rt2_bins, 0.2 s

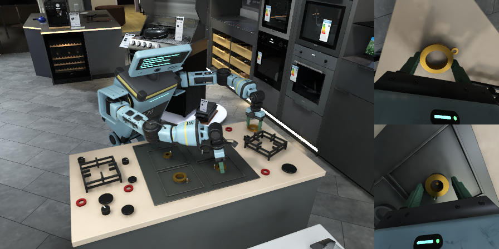R 700 -104 902, 15 12 -98, 64 -77 1, 70. L 626 380 893, 1 0 -100, 99 -12 1, 76. Base. Camera 1318 -1127 1812, -55 67 -49, 77 64 0

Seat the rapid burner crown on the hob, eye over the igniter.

0 127 128 133 128 128 126 62 128 127 133 128 128 128 107 128 128 128
